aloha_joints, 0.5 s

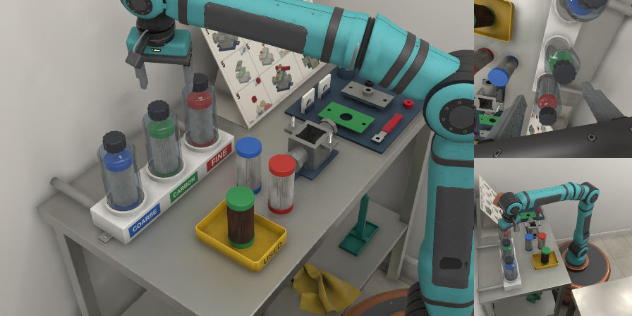R joints -36 2 80 -10 96 81, 577 332 1134, 12 -12 -99, 72 70 1, 81. Camera -322 812 1815, 61 -44 -66, -60 -80 -2
[-0.633, 0.035, 1.389, -0.170, 1.682, 1.412, 0.74]

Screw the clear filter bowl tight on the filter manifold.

[-0.692, -0.149, 1.598, -0.322, 1.393, 0.843, 1.00]
